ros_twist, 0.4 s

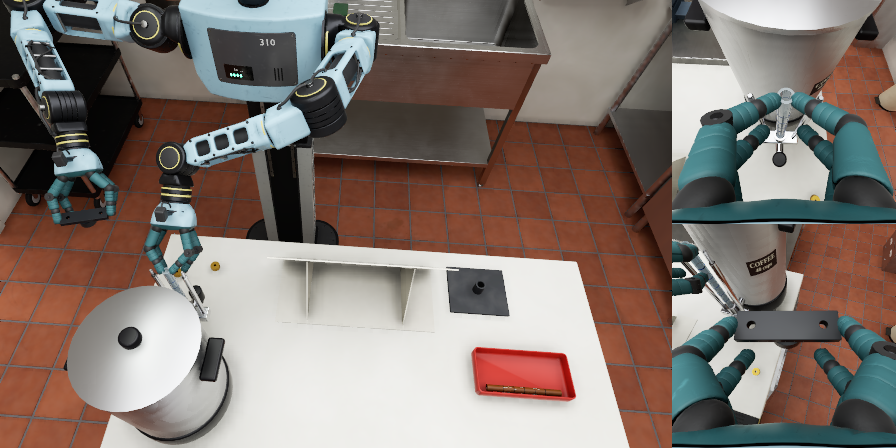R 486 -313 1217, 71 21 -67, 28 -96 0, 87, tips 19 -48 130, 19 55 130, -19 39 131, -19 -39 131. L 581 -124 1178, 79 -4 -62, -1 -100 5, 7, tips 18 13 130, 19 -10 129, -19 -22 131, -19 22 131. Base. Camera 1007 219 1984, -57 -1 -82, -5 100 3

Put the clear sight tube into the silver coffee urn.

right_twist: {linear: {x: 0.000, y: 0.000, z: 0.000}, angular: {x: 0.00, y: 0.00, z: 0.00}}
right_gripper: {position: 0.072}
right_thumb: {thumb_x: 0.000, thumb_y: 0.000, thumb_z: 0.000}
right_index: {index_x: 0.000, index_y: 0.000, index_z: 0.000}
right_middle: {middle_x: 0.000, middle_y: 0.000, middle_z: 0.000}
right_ring: {ring_x: 0.000, ring_y: 0.000, ring_z: 0.000}
left_twist: {linear: {x: -0.001, y: 0.000, z: -0.050}, angular: {x: 0.00, y: 0.00, z: 0.00}}
left_gripper: {position: 0.000}
left_thumb: {thumb_x: 0.000, thumb_y: 0.000, thumb_z: 0.000}
left_index: {index_x: 0.000, index_y: 0.000, index_z: 0.000}
left_middle: {middle_x: 0.000, middle_y: 0.000, middle_z: 0.000}
left_ring: {ring_x: 0.000, ring_y: 0.000, ring_z: 0.000}
cmd_vel: {linear: {x: 0.000, y: 0.000}, angular: {z: 0.000}}
